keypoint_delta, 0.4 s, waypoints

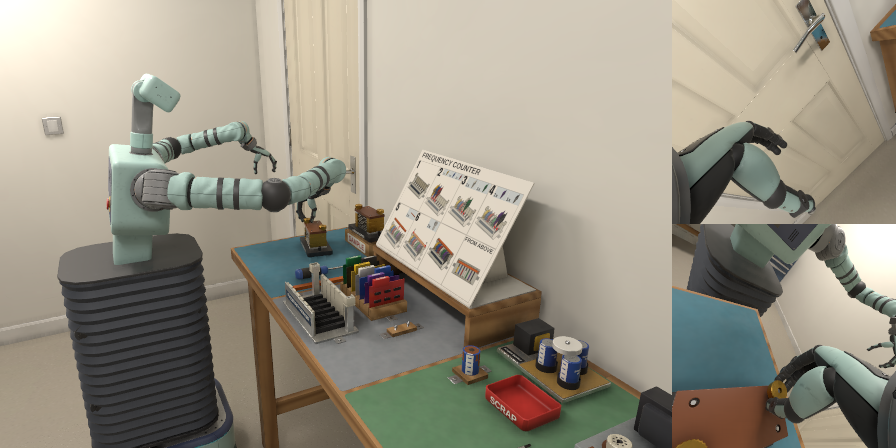R -111 565 1659, 1 100 -2, -86 2 51, 18, tips 12 24 104, 18 55 105, 3 53 104. L -316 511 2158, 0 100 0, -91 0 -41, 66, tips 13 0 104, 18 -78 105, 3 -79 106. Base. Camera 658, -1 33 94, 100 2 0

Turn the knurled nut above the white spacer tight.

R501499498468501501526499508t505517495i500490497m500496499 L500500500500500500499500500t500500500i500501500m500500500 B500500500
